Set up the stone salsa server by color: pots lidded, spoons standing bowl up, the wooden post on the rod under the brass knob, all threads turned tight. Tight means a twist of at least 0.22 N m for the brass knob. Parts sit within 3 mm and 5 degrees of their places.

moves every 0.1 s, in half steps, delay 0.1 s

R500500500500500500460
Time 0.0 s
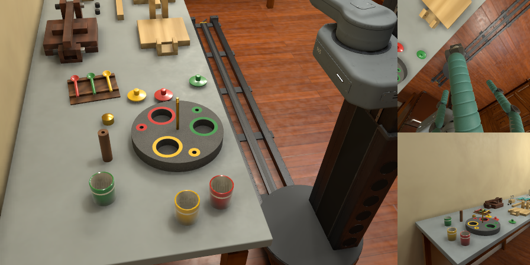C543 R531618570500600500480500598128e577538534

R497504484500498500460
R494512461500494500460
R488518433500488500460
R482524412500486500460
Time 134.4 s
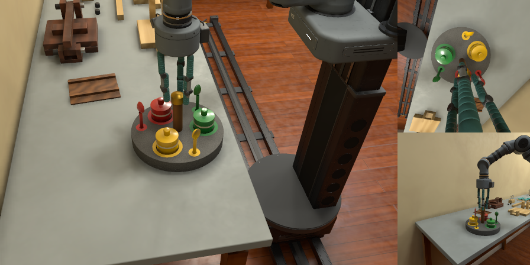C543 R490655449500600500492500400041e526557488

R500500500500478500500
hold
hold
hold
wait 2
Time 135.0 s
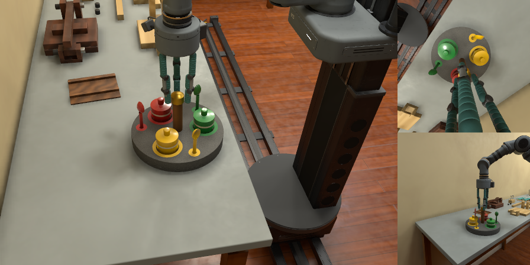C543 R490655449500600500510500401041e526557488

R500502500
hold
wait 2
R500500500500516500488
R500500500500536500500
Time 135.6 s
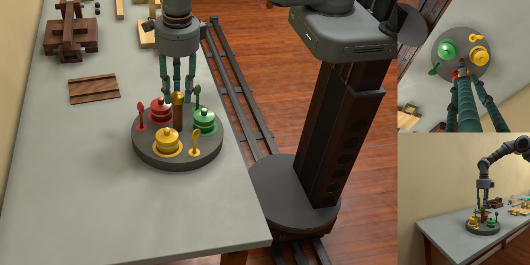C543 R490656449500600500510500401041e526557488

R500500500500564500500
R500500500500590500500
R500500500500602500500
R500500500500604500500
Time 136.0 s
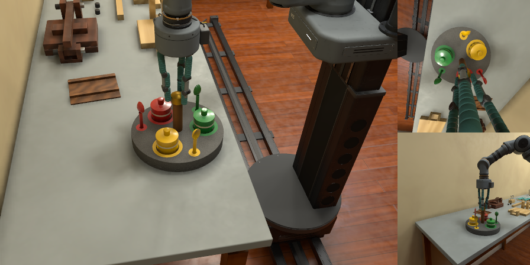C543 R490656449500600500465500406033e526557488

R500500500500604500500
R500500500500606500500
R500500500500604500500
R500500500500606500500
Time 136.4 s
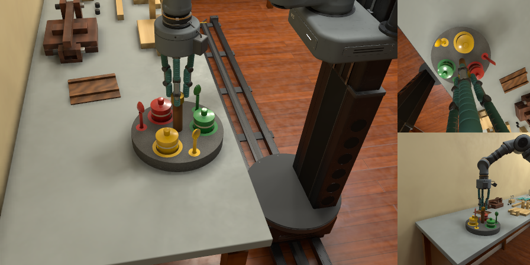C543 R490656449500600500409500458033e526556487

R500500500500606500500
R500500500500606500500
R500498500500604500500
R500498500500604500500
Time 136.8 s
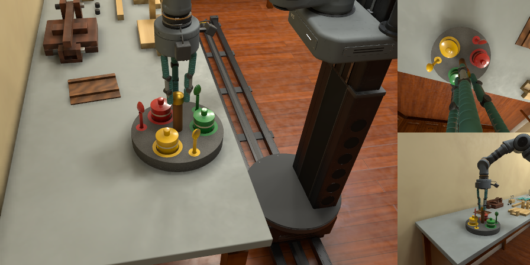C543 R490656449501600500407501536033e527555486

R500498500500604500500
R500498500500604500500
R500498500501604502500
R500498500500604500500
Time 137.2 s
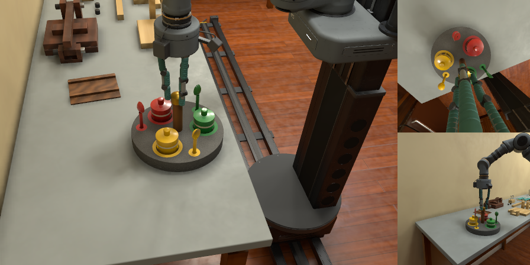C543 R490656449501600500459501591033e528555484

R500498500500604500500
R500498500500606500500
R500498500500604500500
R500498500500604500500
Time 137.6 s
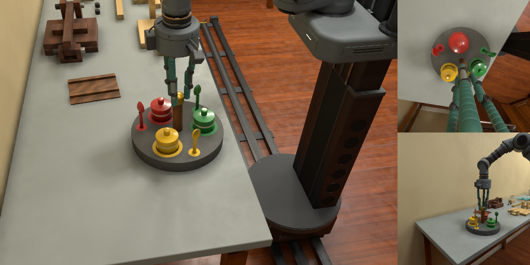C543 R490656449501600500536500593033e529554483

R500498500500606500500
R500498500500606500500
R500498500500604500500
R500498500500604500500
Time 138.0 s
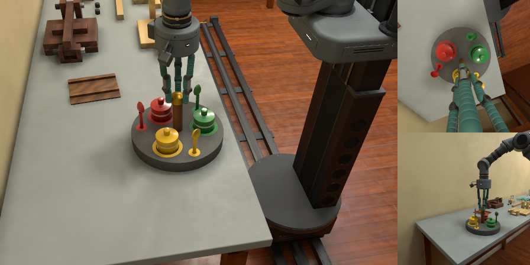C543 R490656449500600499592500540033e530554482

R500498500500606500500
R500498500500604500500
R500498500500606500500
R500498500500598500500
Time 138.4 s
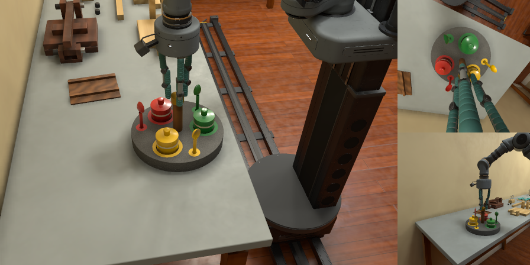C543 R490656449500600499593499464033e531554480

R500498500500562500500
hold
hold
hold
